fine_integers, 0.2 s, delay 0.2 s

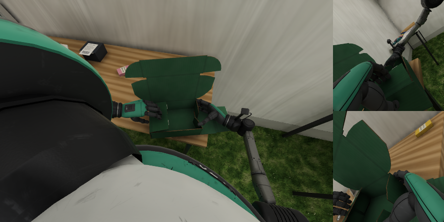R 377 105 834, -64 76 -11, 76 63 -14, 96, tips 30 -27 114, 22 120 116, 4 120 117, -13 120 113, -26 110 98. L 227 238 864, 35 -39 -85, -56 64 -52, 54, tips 15 -12 124, 21 -82 126, 4 -82 126, -12 -82 121, -27 -83 109. Base. Head 35 59. Camera 74 39 1368, 39 30 -87, 57 -82 -3
37684,10484,83404,-8245,-15035,-5457,9600,2978,-2663,11401,2151,11960,11563,387,11977,11699,-1252,12045,11327,-2567,11046,9783,22673,23846,86399,-10018,26671,-7546,5448,1475,-1240,12446,2114,-8158,12551,407,-8218,12559,-1231,-8190,12136,-2702,-8322,10902,0,0,0,6120,10244

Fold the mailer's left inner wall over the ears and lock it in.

37477,10413,82727,-8123,-15050,-5564,9600,1515,-2520,11463,2120,11831,11683,384,11916,11651,-1250,12077,11329,-2784,11115,9764,22658,23919,85171,-10483,27843,-4971,1790,1682,-4181,11848,2012,-6483,12354,396,-7110,12370,-1230,-7325,12137,-2799,-7559,10900,17,2,-3,6107,10235
